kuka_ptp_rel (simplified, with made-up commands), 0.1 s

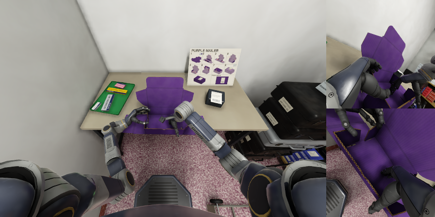R joints 28 31 -66 95 22 -91 23, 429 -69 837, -31 -12 -94, 89 31 -33, 96, tips 16 -13 123, 21 105 124, 4 108 125, -13 107 122, -29 105 102. L joints -25 14 57 67 82 -86 -35, 484 97 893, -2 -99 -17, -95 8 -31, 67, tips 17 -7 125, 21 -89 125, 4 -89 125, -12 -90 122, -28 -90 109. Torso joints 605. Base. Head 0 52. Camera 100 -1 1460, 62 0 -79, 0 -100 0

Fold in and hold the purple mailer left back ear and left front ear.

R: PTP_REL {A1 1.22, A2 -0.14, A3 -0.37, A4 1.36, A5 0.27, A6 0.30, A7 -2.32}
L: PTP_REL {A1 -0.36, A2 -0.22, A3 0.01, A4 0.31, A5 0.27, A6 0.22, A7 0.12}
L: GRIP(73.8)
L: SET_thumb({thumb_x 9.4, thumb_y -8.6, thumb_z 2.8})
L: SET_index({index_x 0.0, index_y 2.1, index_z -0.1})
L: SET_middle({middle_x -0.4, middle_y 1.5, middle_z 0.0})
L: SET_ring({ring_x 3.4, ring_y -3.8, ring_z 0.2})
L: SET_little({little_x 3.0, little_y 3.0, little_z 1.0})
